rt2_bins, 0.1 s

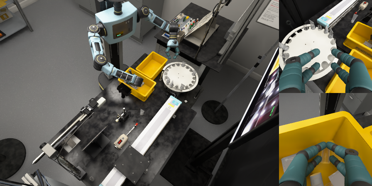R 412 -134 833, -68 16 -71, 12 99 12, 0, tips 18 -4 131, 19 8 131, -19 16 131, -19 -17 131. L 542 180 1020, 58 -40 -71, -57 -82 0, 24, tips 19 20 131, 19 -20 131, -19 -21 131, -19 21 131. Base. Camera 1170 -691 2110, -40 35 -85, 60 80 5

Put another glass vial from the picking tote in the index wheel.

0 128 128 128 128 128 128 255 128 128 128 128 128 128 128 128 128 128 128 128 128 128 128 128 128 128 200 128 128 128 128 128 128 128 128 128 128 128 128 128 128 128
